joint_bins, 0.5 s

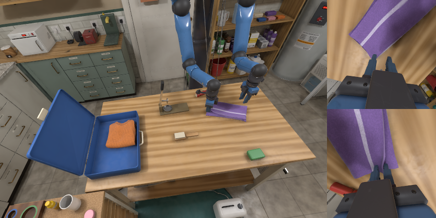R joints -12 18 87 1 -106 -50, 526 -113 20, -4 2 -100, 88 -46 -4, 15. L joints -10 19 96 5 -112 -68, 534 115 75, 3 -9 -100, -98 -17 -1, 29. Torso joints 728. Base. Camera 1171 -445 837, -66 2 -75, 13 99 -8

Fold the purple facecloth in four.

127 125 132 128 127 129 12 128 128 128 128 128 128 79 128 128 128 128
